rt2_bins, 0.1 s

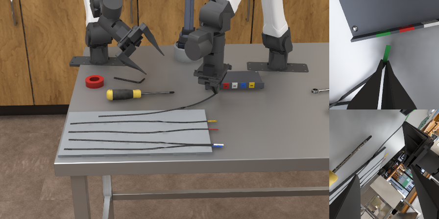R 253 -93 81, 46 75 -47, -42 65 63, 75. L 295 103 19, 0 -1 -100, 28 96 0, 6. Camera 1754 105 754, -87 -9 -48, -10 99 -1

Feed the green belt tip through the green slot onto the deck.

0 128 128 128 128 128 128 0 127 128 128 128 129 129 241
